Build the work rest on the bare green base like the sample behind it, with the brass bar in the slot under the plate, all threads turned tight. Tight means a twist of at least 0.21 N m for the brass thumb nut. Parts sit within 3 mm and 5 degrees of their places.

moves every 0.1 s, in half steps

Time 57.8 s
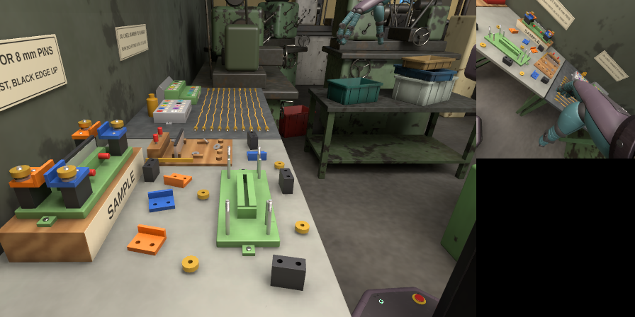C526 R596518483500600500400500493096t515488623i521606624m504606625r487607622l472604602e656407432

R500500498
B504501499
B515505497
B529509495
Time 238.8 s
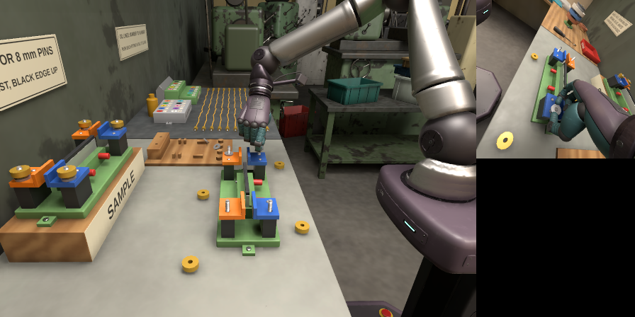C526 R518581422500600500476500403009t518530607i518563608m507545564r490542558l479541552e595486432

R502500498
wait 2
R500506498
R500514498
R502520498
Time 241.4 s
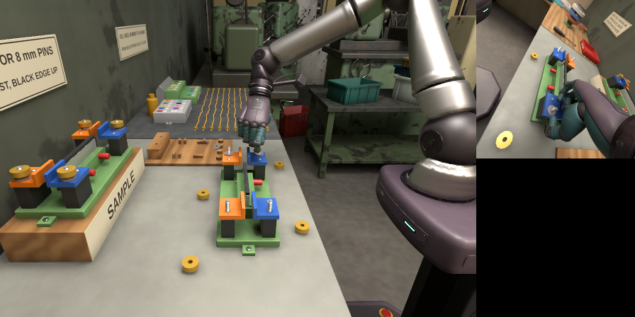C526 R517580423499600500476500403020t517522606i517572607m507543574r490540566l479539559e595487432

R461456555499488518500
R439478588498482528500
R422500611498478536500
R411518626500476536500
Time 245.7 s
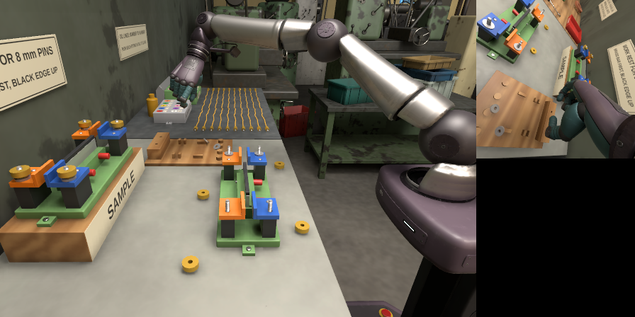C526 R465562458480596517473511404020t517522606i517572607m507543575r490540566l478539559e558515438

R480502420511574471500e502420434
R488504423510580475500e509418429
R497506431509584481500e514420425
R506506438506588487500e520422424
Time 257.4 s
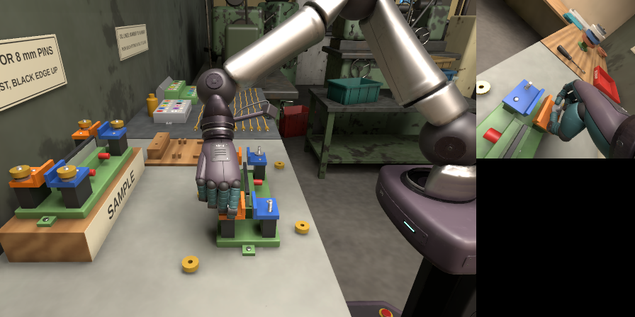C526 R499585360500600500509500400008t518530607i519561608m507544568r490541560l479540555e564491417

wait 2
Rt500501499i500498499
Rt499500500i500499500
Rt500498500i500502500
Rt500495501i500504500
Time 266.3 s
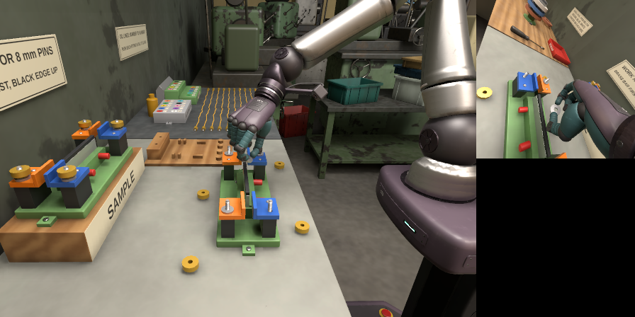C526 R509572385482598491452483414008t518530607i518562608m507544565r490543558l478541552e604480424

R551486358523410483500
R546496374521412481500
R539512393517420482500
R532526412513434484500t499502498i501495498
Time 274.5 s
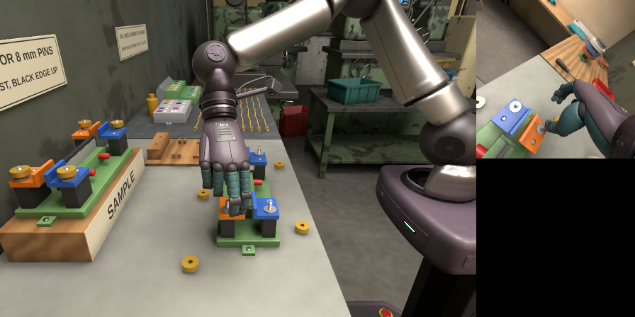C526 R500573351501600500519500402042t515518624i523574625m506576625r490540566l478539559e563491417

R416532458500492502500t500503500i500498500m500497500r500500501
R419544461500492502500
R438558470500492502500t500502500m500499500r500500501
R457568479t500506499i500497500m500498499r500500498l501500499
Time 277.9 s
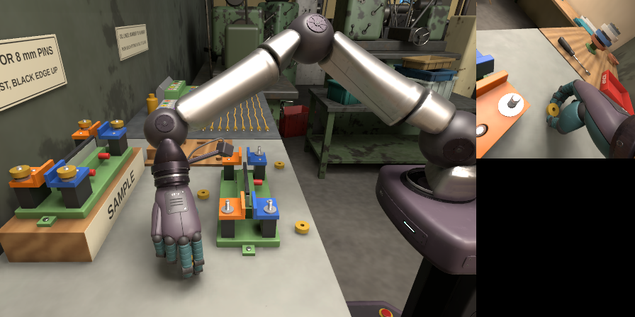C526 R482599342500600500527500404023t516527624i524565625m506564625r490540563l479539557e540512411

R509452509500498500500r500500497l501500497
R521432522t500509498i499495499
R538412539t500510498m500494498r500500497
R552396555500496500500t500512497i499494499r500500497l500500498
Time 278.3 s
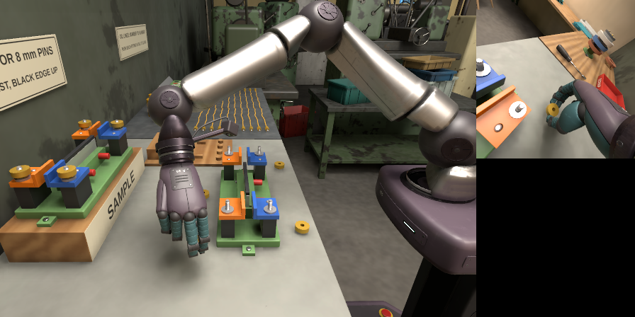C526 R486588346500600500528500404023t516527624i523565625m507564625r490540560l480539554e545507412

R561392564500494500500t500513496m499493497
R562396567500494500500r500501497l500501498
R557418562500494500500t501513497i499493498
R548448552m500493498
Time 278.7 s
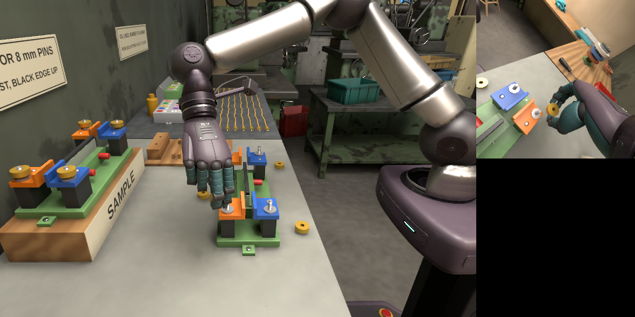C526 R495572356499600500531500405022t515527624i523565625m506563625r491541557l479540552e558496417

R534482538500496498500
R521508522m500494498r499501499l500501499
R511518510
R506516503
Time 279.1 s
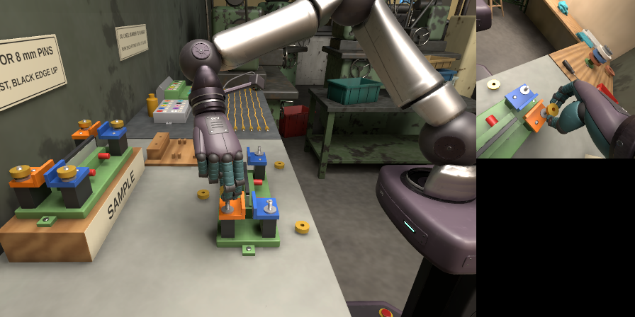C526 R498573360500600500532500405022t516527624i523565625m506563625r490542557l479541551e562494420

hold
Rt500513496r500502499l500501500
hold
hold
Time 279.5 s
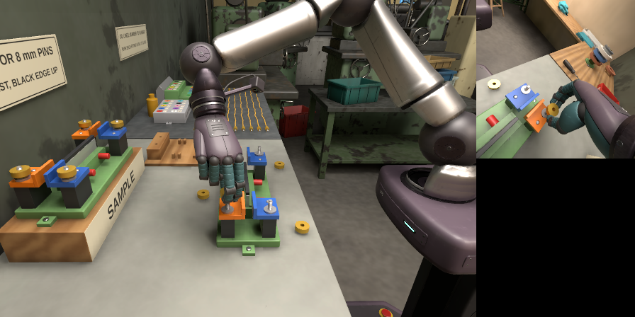C526 R498574360500600500532500405022t515527624i523565625m506563625r490543556l478542551e562494420

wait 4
R502500500
R500504500
R500506500
R500506500500496500500
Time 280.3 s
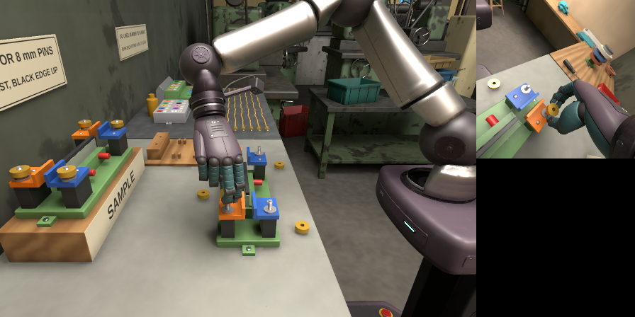C526 R498574360500600500532500405022t515527624i523565625m506563625r490543556l478542551e562494420

R502506500500476500500
R504506501500454500500
R502508498500438500500t499512497
R502506500500434500500t499510498i500494498m500495498
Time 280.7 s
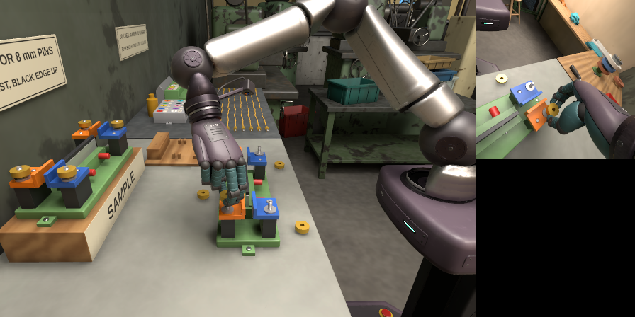C526 R498575360500600500550500414022t515527624i523565625m506563625r490543556l478542551e557498419

R502504500500450500500t499508498i500496498m500496498
Ri500496499
hold
hold
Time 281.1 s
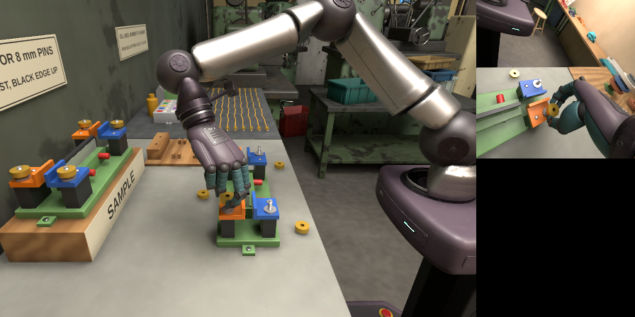C526 R498576360500600500568500426022t514527624i524565625m506564625r490543556l478542551e552502417

hold
hold
R502506500
R502514500
R502518500
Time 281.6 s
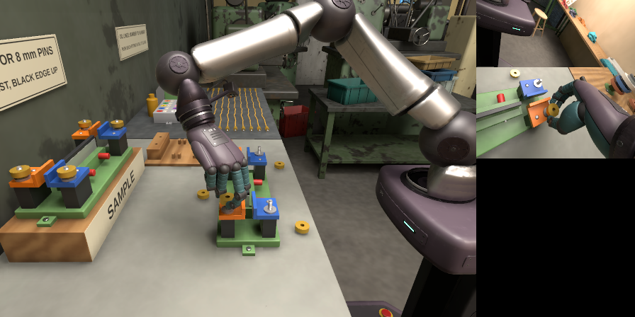C526 R498577360500600500568500426022t514527624i524565625m506564625r490543556l478542551e552502418

R502514500500508500500t501508499
R502508500500548500500
R502504500500596500500
R502500500500632502500
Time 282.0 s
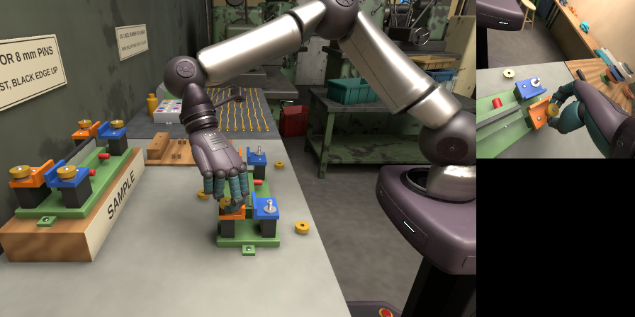C526 R498579360500600500551500414022t514526624i524564625m506564625r490543556l478542551e555499419

R502500500500650500500t502510498i499496499
R502502502500658500500t502512497i499495499m500495499
R502502502498658500500t502513497
R502502502500648502500
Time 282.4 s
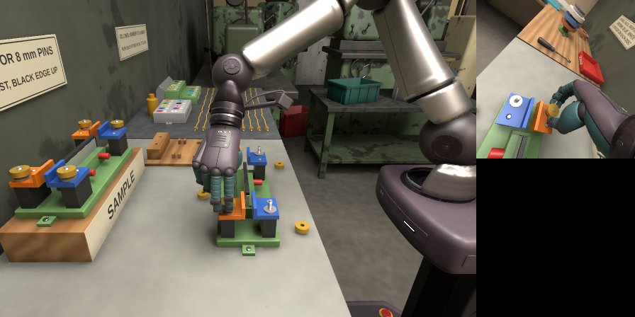C526 R498579360501600501469501405022t514526624i524564625m506563625r490543556l478542551e574484416

R504502503500638502500m500495498
R504502503500618502500
R504500503499592504500
R502500500500570502500t504512497
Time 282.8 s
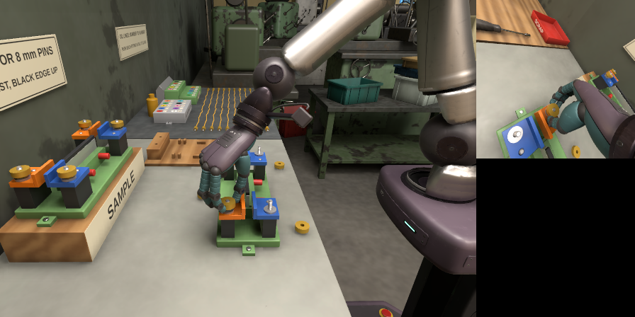C526 R498579360501600501416501447022t514527624i524564625m506563625r490543556l478542551e586473397

R502500500500556502500
R502500500500548502500e518488436
R502500498500546502500
R502502498500546500500
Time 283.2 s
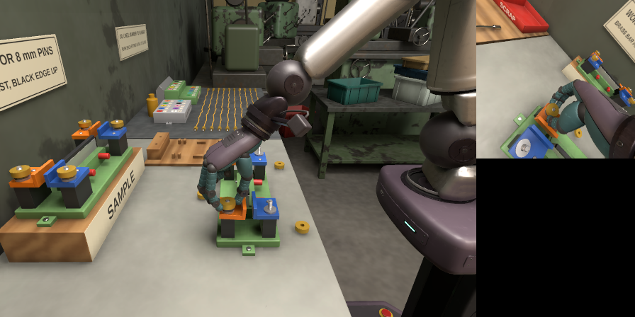C526 R498579360500600500403500474022t515527624i524564625m506563625r490543556l478542551e590471385

R502502498500546500500e514498437
R502500498500548500500
R502500498502548500500
R502500498502550500500
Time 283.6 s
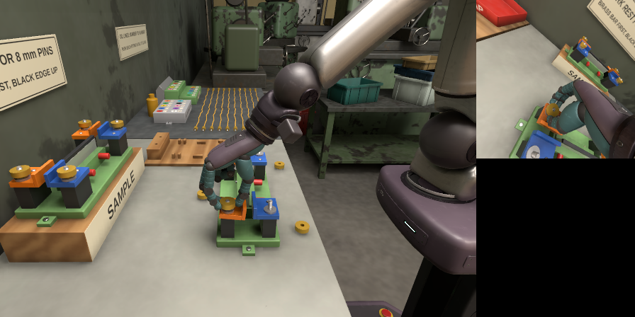C526 R498579360500600499400500500022t515527624i524564625m506564625r490543556l478542551e592470376

R502500498502550500500
R502500498502550500500
R500500500502562500500
R500502500502588498500
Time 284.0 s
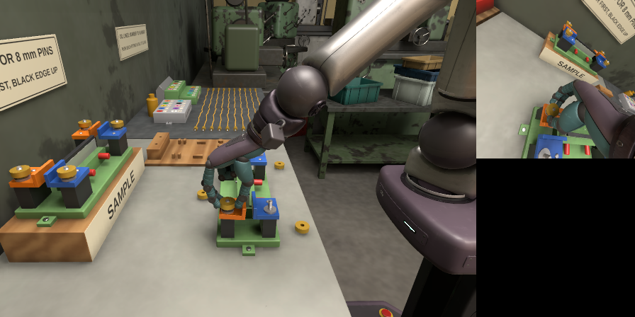C526 R499579360500600499404500529022t515527624i524564625m506564625r490543556l478542551e593471368

R500502500502616498500
R500500498504638501500i498494498
R500500498504650501500
R502500498504656501500
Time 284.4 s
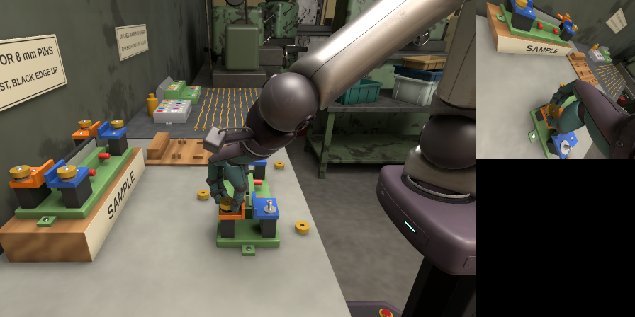C526 R498579360500600499445501584022t515526624i523564625m506563625r490543556l478542551e586476355

R502500498502658498500
R502500498502660498500
R502500498500660498500e390580454
R501502496500660498500
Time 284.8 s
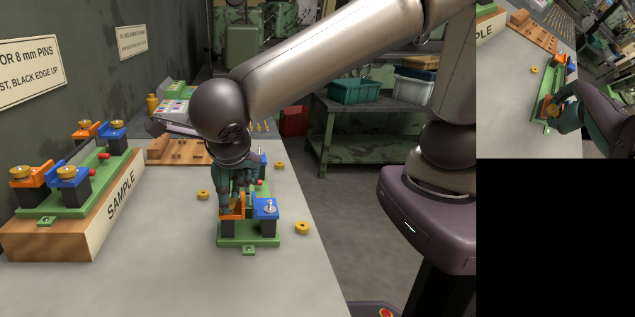C526 R499579360498600500531501595022t514526624i523564625m506563625r490543556l478542551e572487343

R500500498498648498500
R500500498499604496500
hold
R500500498500522498500
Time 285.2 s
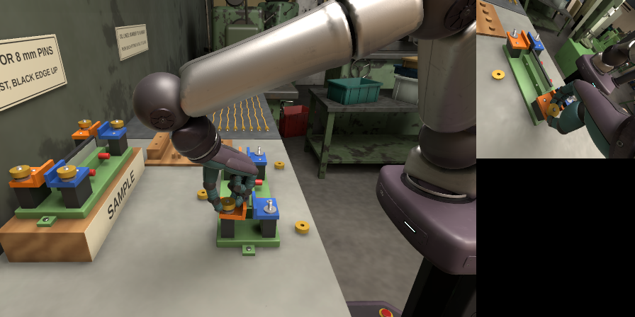C526 R499579360499600500582501557022t515527624i523564625m506564625r490543556l478542551e560495343

R502500500500508498500
hold
hold
hold
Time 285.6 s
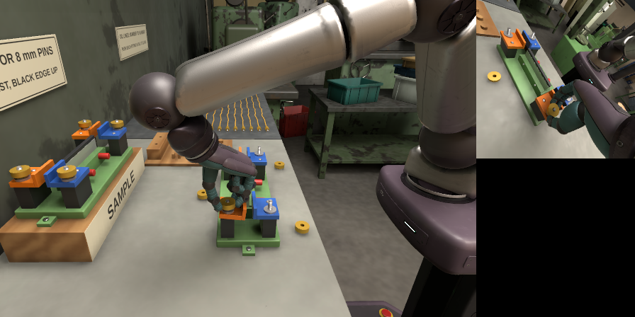C526 R499579360500600500584500554022t515527624i523565625m506564625r490543556l478542551e559496343

R502498500t501506499i500497499m500498499
R502496500500492500500t500499500i500501500m500501500
R502492502500450500500t500497500i500502500m500502500
R502490502500402500500t500496500i500504500m500504500
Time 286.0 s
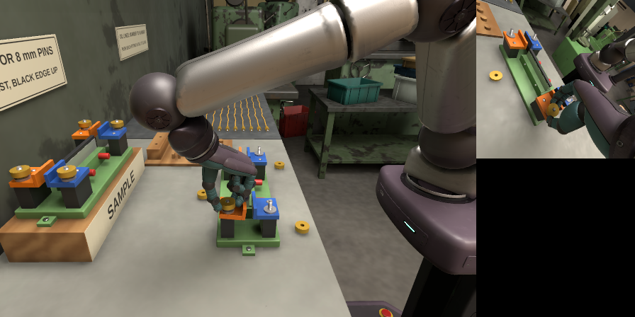C526 R498579360500600500580500560025t515525624i523566625m506565625r490543556l478542551e560495342

R502488502500366500500
R502490502500350500500t500499500i500502500
R502494502502344500500m500502500r500499501l500499501
R502496500502340500500m500502500r500499502
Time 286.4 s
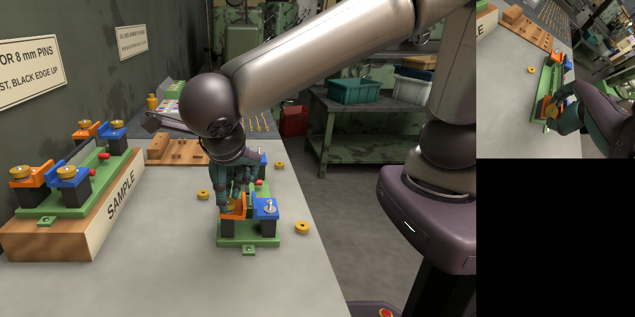C526 R498578360500600499516501599031t515523624i523569625m506568625r490543556l478542551e574485344

R502498500502338500500i500501500r500498506l501498505
R502498498502340500500r500499504l500499503
R504500499500342500500i501501500r500497504l500499503
R504500499500348500500r500498503l501499503
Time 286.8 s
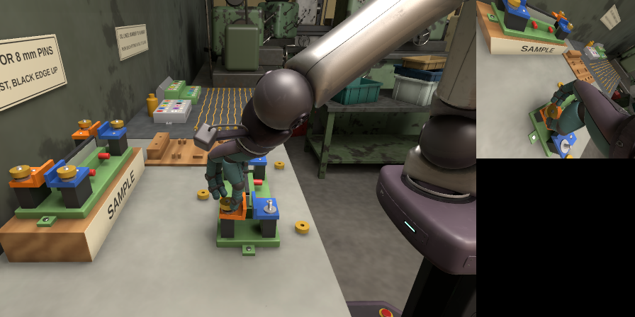C526 R498578360501600500434501575032t515523624i523570625m506570625r490541561l478540555e588474358

R506498499500372502500r500499503
R504496501499402504500r500500502
R504496501499426504500r500500502l500500502
R502498502500438502500r500500502
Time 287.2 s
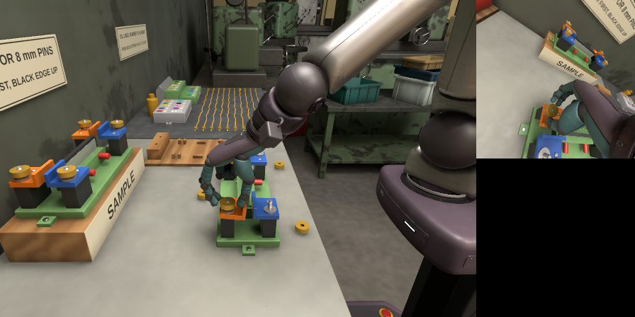C526 R499578360501600500402501522032t515523624i524570625m506570625r490539564l479539558e594471370

R501498504500442502500
R499498504500442502500r500501501l500500501
R499496504500444502500
R499496504500444502500e487502555
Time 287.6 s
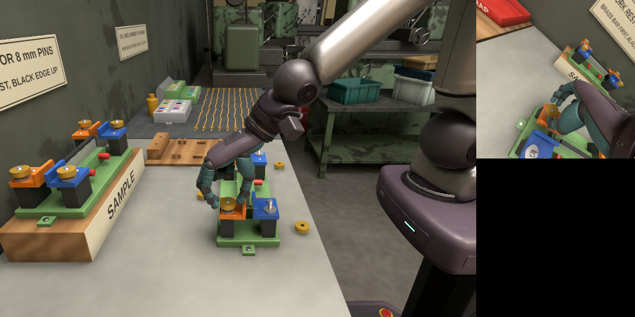C526 R498578360501600500401501490030t515525624i524570625m506570625r490540566l479539559e593470378

R501498504500444502500
R502498502500442502500
R502498502500442502500
R500496500500430500500e469514566
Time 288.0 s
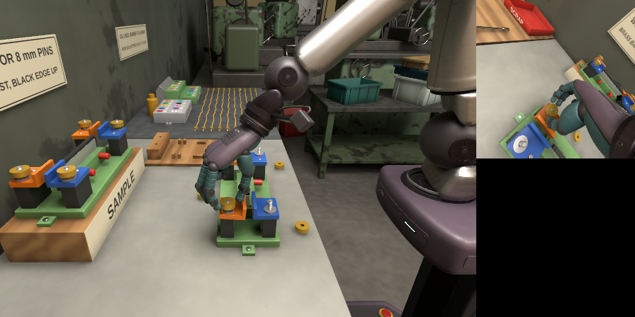C526 R499578360500600501409501460031t515524624i524570625m506570625r490540566l479539559e590471387

R500496500498408500500
R500496500498386500500
R500496502498368502500
R500496502498354502500
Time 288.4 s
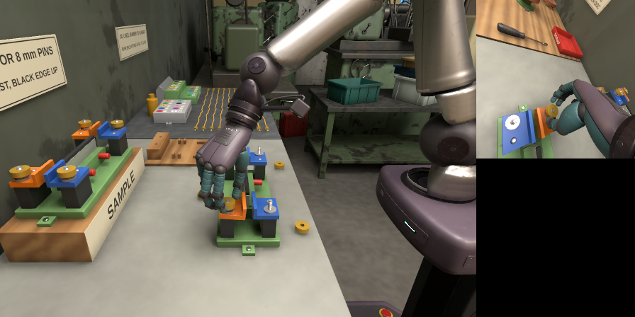C526 R498578360501600501445501417031t515524624i524570625m506570625r490540566l479539559e581476401

R501498504498346502500
R501502504498342500500e377586545
R503504507500340500500
R503506505500352498500
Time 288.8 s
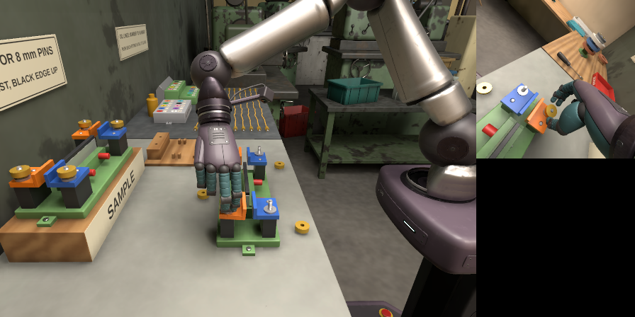C526 R498577360499600500528500404032t515523624i524570625m506570625r490540566l479539559e563488410

R501506504502394498500
R501504504
hold
hold
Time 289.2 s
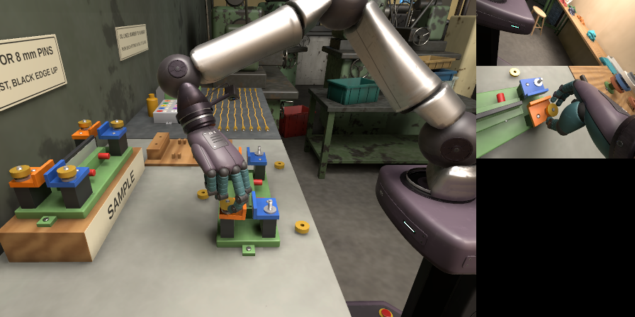C526 R498578360500600500567500426032t515523624i524570625m506570625r490540566l479539559e553495409

hold
Rt500501500m500499500
Rt500504500i500496500m500495500
hold
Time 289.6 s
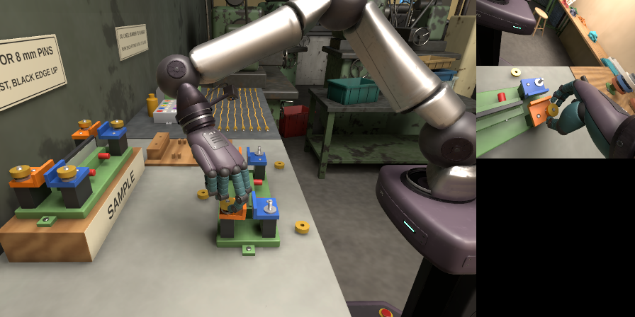C526 R498578360500600500568500426028t515525624i524568625m506568625r490540566l479539559e553496409

Rt500504500i500496500m500495500
Rt500504500i500496500m501500500
Rt500499500i499500500m500499500
Rt500504499i499499500m500497499
Rt501508498i499497499m499495498r500500497l501501498
Ri500496499
R502500500500530500500t501508498i500495499m500495498r500500497l501500497
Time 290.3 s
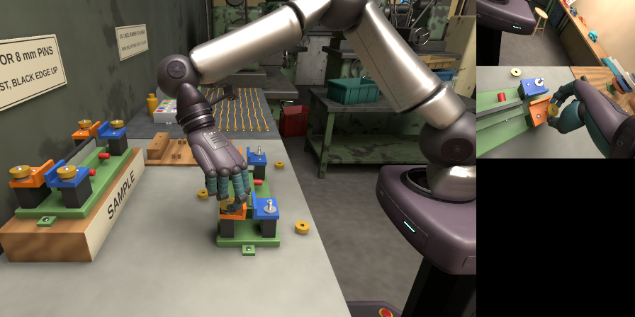C526 R498578360500600500568500426023t515528624i523566625m506566625r490540564l479540558e553496409

R502498500500578500500t501508498r500500497l500500498
R504498501500620500500r500500497l500500498
R504498501500646502500t501509498m500496499r500500497l500500498
R504498501498656502500t501510498m500495499r500500497l500501498
